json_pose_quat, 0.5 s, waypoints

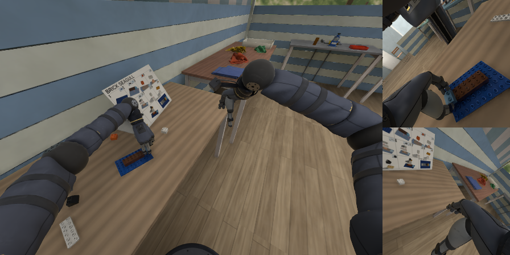R 548 -196 241, 0 0 -100, 100 0 0, 96, tips 15 -12 123, 21 106 124, 4 106 125, -13 107 122, -28 104 102. L 577 170 37, 0 0 -100, 87 49 0, 27, tips 15 -26 124, 24 -68 125, 6 -67 125, -10 -43 56, -22 -42 51. Base. Camera 133 -10 562, 74 -8 -67, -11 -99 0
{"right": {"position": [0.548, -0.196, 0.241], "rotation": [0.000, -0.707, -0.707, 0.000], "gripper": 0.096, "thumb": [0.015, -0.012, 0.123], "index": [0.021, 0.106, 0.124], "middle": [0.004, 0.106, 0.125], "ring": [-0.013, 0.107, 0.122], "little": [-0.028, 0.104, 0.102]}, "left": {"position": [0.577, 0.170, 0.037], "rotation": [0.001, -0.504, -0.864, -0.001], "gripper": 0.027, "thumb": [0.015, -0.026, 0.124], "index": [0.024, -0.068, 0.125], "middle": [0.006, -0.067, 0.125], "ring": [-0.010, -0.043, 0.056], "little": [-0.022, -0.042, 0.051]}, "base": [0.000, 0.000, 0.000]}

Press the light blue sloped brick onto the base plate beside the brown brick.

{"right": {"position": [0.547, -0.196, 0.242]}, "left": {"position": [0.577, 0.172, 0.031], "rotation": [0.002, -0.499, -0.867, -0.001], "gripper": 0.012, "thumb": [0.016, -0.039, 0.121], "index": [0.023, -0.062, 0.123], "middle": [0.006, -0.060, 0.123], "ring": [-0.010, -0.042, 0.056]}}
